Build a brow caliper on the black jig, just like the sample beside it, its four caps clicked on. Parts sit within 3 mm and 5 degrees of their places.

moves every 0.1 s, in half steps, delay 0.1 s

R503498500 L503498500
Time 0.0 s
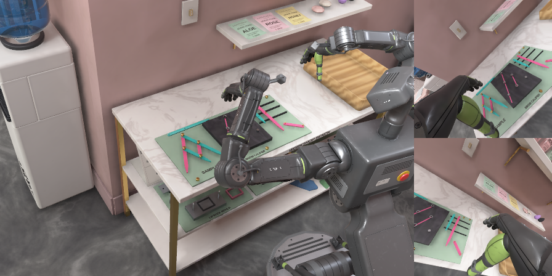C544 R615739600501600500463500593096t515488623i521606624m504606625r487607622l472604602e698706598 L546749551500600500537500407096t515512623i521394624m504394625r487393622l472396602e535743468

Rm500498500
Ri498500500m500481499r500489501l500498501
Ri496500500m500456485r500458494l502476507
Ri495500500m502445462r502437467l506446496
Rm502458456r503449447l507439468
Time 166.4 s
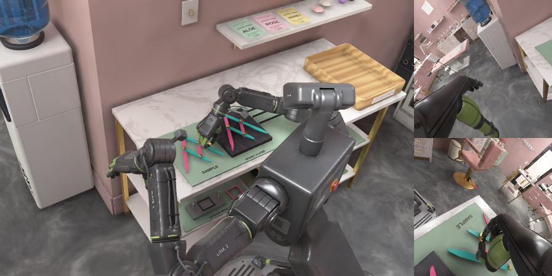C544 R524808565500600500434500425003t518533606i518558608m506544567r490541560l479540554e610776587 L466734448500600500578500438096t515512623i521394624m504394625r487393622l472396602e499728371

R535498603
R535498605500500500500
R535498603
R535498603
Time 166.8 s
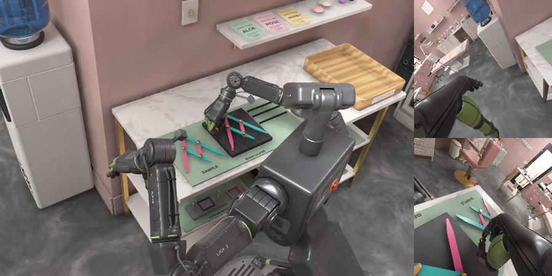C544 R531808588500600500434500425003t518533606i518558608m506544567r490541560l479540554e615772589 L466734448500600500578500438096t515512623i521394624m504394625r487393622l472396602e499728371

R533498602
R531500598
R528502586
R524506566
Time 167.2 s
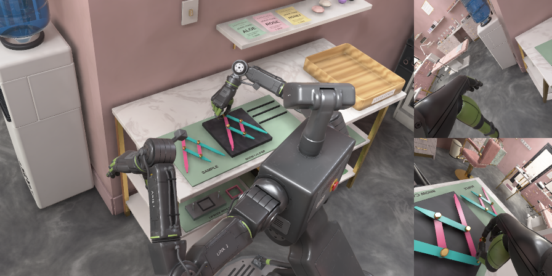C544 R538808609500600499434499425003t518533606i518558608m506544567r490541560l479540554e614769591 L466734448500600500578500438096t515512623i521394624m504394625r487393622l472396602e499728371

R515510541m500500501
R507510518
R502506504
hold
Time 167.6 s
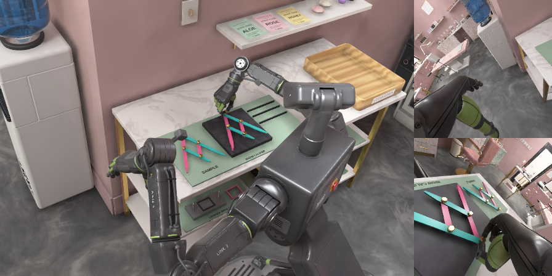C544 R539811615500600500434500425003t518533606i518558608m506544568r490541560l479540554e612768591 L466734448500600500578500438096t515512623i521394624m504394625r487393622l472396602e499728371

R502500498
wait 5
R500498498
hold
hold
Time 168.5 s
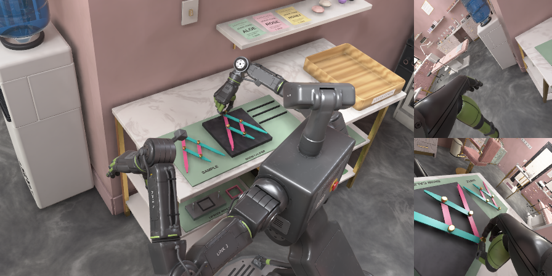C544 R539811614500600500434500425003t518533606i518558608m506544568r490541560l479540554e612768591 L466734448500600500578500438096t515512623i521394624m504394625r487393622l472396602e499728371

R502496498
hold
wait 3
R502500500
R502504500
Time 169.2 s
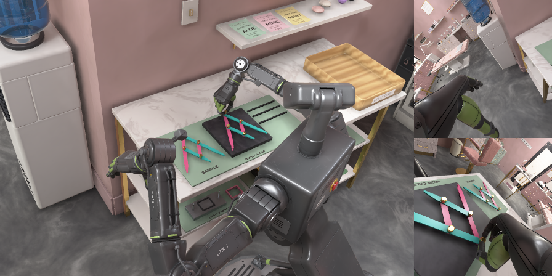C544 R539811614500600500434500425003t518533606i518558608m506544568r490541560l479540554e612768591 L466734448500600500578500438096t515512623i521394624m504394625r487393622l472396602e499728371

R502508500
R502508500
R500506498
R500504498
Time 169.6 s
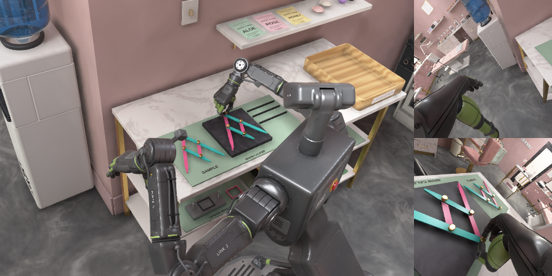C544 R540812614500600500434500425003t518533606i518558608m506544568r490541560l479540554e612768591 L466734448500600500578500438096t515512623i521394624m504394625r487393622l472396602e499728371

hold
R502500500
hold
hold
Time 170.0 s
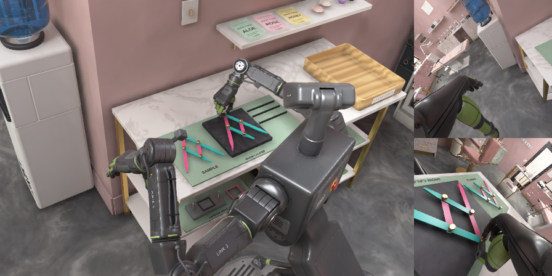C544 R539813614500600500434500425003t518533606i518558608m506544568r490541560l479540554e611769591 L466734448500600500578500438096t515512623i521394624m504394625r487393622l472396602e499728371

hold
Ri500499500
Rt500499500i500501500
Rt500496501i500503500
Rt500496500i500503499
hold
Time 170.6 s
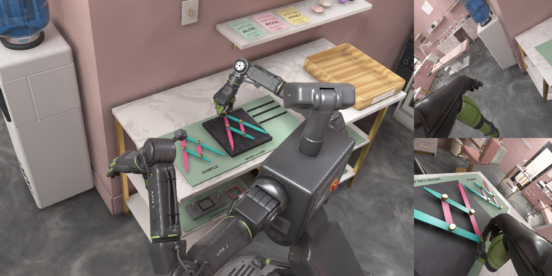C544 R539813614500600500434500425006t518531607i518560608m506544568r490541560l479540554e611769591 L466734448500600500578500438096t515512623i521394624m504394625r487393622l472396602e499728371

Rt500500499i500503500m500500502r500500502l500500502
R502490498t500501500m500499504r500500503l500499503
R502484498m500499505r500500503
R502482500m500500504l500499503
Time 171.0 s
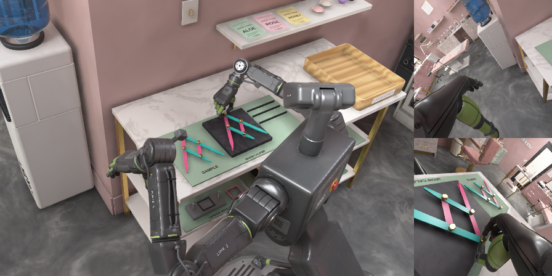C544 R539813614500600500434500425009t518530606i518563608m506544570r491541562l479540556e612769591 L466734448500600500578500438096t515512623i521394624m504394625r487393622l472396602e499728371

R502486500r500500502
hold
Rr499500502
Rl501500501
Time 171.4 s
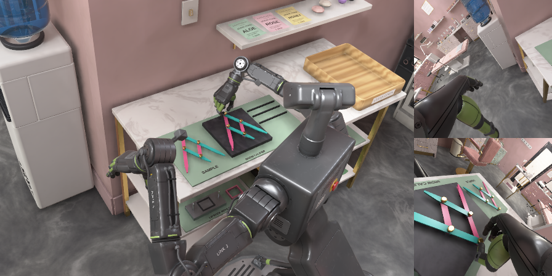C544 R539810614500600500434500425009t518530606i518564608m506544574r490540565l478539559e612768591 L466734448500600500578500438096t515512623i521394624m504394625r487393622l472396602e499728371

Rr500500501
Rt499505500i500495500
R500498498
R498498498i500495500
Rt500502500i500495500
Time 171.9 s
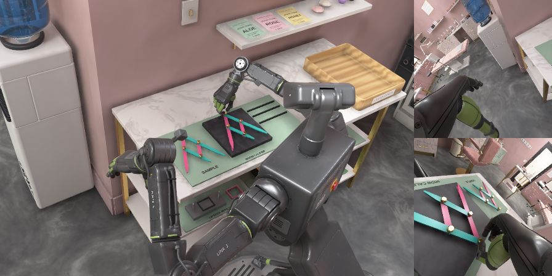C544 R539811614500600500434500425002t517535606i518559608m506544574r490540566l479539560e611768591 L466734448500600500578500438096t515512623i521394624m504394625r487393622l472396602e499728371

Ri500495500
R502500500t501501500i501495500
Rt500502500i501495500
R502500498t500503500i501496499
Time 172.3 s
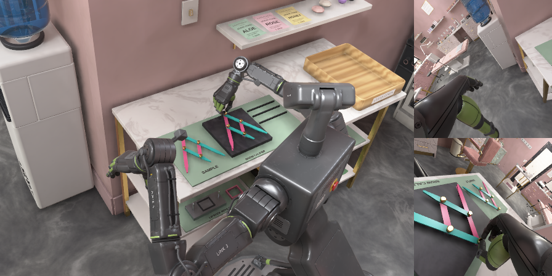C544 R539811614500600500434500425000t518536607i519554608m506544574r490540566l479539560e611768591 L466734448500600500578500438096t515512623i521394624m504394625r487393622l472396602e499728371

R502502498t500503500
R502506498t500504500
R502512500t500504500
R502518500t500504500
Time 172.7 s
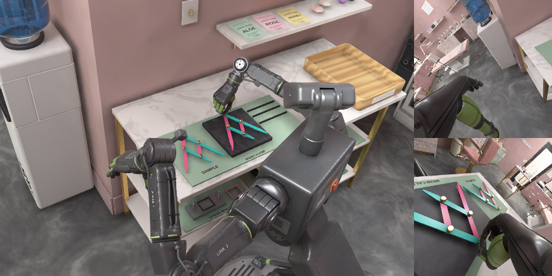C544 R539811614499600500434500425000t517540606i520552607m506544574r490540566l479539560e611768591 L466734448500600500578500438096t515512623i521394624m504394625r487393622l472396602e499728371

R502526500t500501499i500498499
R504532498t501507496i501492496m500500498r500500498l500501498
R504538500498500498500t503513492i503486492m500500497r500500497l500500497
R506538502t503515492i502485492m500500497
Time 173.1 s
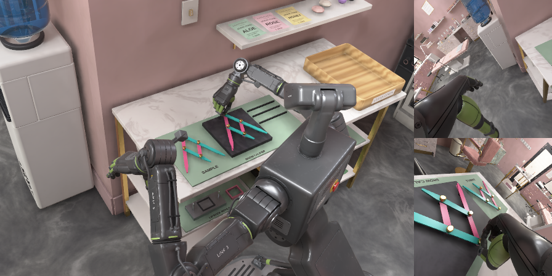C544 R538812614498600500434499425000t517541603i521551605m506544572r490541564l479539558e611769590 L467734448499600500578501438096t515512623i521394624m504394625r487393622l472396602e499728371

Rm500500497r500500497l501500497
Rm500500497r500500497
Rm500500497l501501498
Rm500500497r500500497l500500498
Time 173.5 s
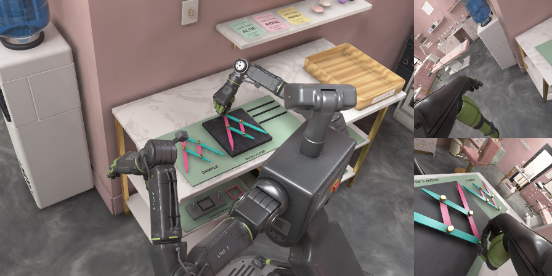C544 R539812614498600500434499425000t517541603i520551605m506544568r491540561l479539555e611769590 L467734447499600500578501438096t515512623i521394624m504394625r487393622l472396602e499728371

Rm500500497l500500498
R506532502i502486493l500500498
R506516502t502507500i500494500m500500501r499500500l500501500
R506494502t499489509i498512507m500500505r499500503l500500503e508490505
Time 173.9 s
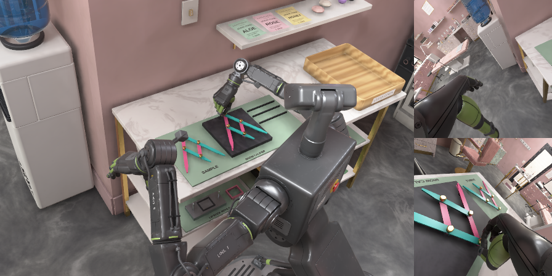C544 R539812614499600500434499425000t516541604i520551605m506544566r490540559l479540553e611769590 L467734448499600500578500438096t515512623i521394624m504394625r487393622l472396602e499728371

R510460503t498473511i496525511m500500504r500499504
R518426503t498471510i496530509m500498505r500499504
R542416501t498480504i497523505m500500505r500500502l500500502
R568428501t499490501i499511501r500500502
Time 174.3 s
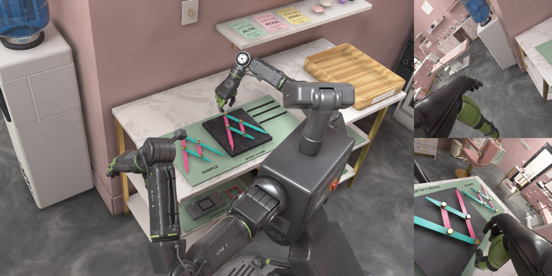C544 R543800615500600500434500425032t514514616i515580616m507542572r490539563l479539556e616764593 L466734449500600500578500438096t515512623i521394624m504394625r487393622l472396602e499728371

R588442502r500500502l500500502
R594452504r500500502
R592458506l500500502
R588462504t501500500r500501501
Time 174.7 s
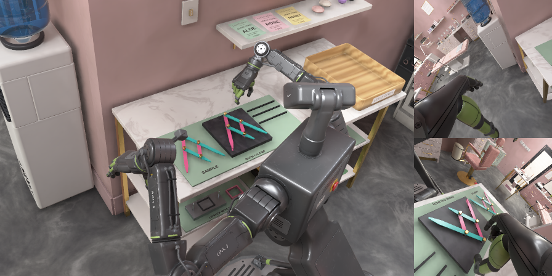C544 R562789616500600500434500425039t514510616i515584617m506544575r490540565l478539558e632759593 L467734448500600500578500438096t515512623i521394624m504394625r487393622l472396602e499728371

R572468503
R552476501
R528486500l501500500
hold
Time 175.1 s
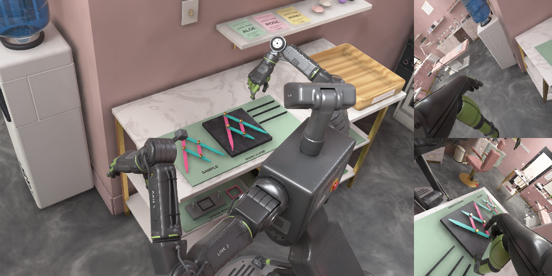C544 R574784616500600500434500425039t515510616i515584617m506544575r490540566l478539559e642755591 L467734448500600500578500438096t515512623i521394624m504394625r487393622l472396602e499728371

R500498500500500500500
hold
hold
hold
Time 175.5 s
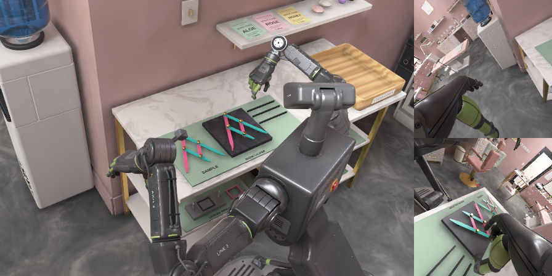C544 R574784616500600500434500425039t515510616i515584617m506544575r490540566l479539559e642755591 L466734448500600500578500438096t515512623i521394624m504394625r487393622l472396602e499728371

hold
hold
hold
hold
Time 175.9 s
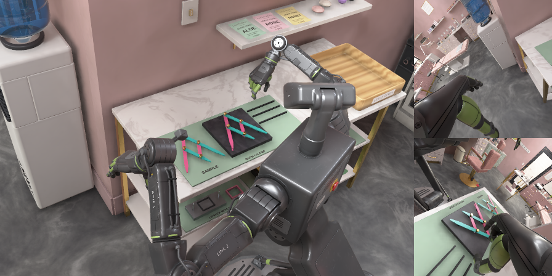C544 R574784616500600500434500425039t515510616i515584617m506544575r490540566l479539559e642755591 L467734448500600500578500438096t515512623i521394624m504394625r487393622l472396602e499728371

done
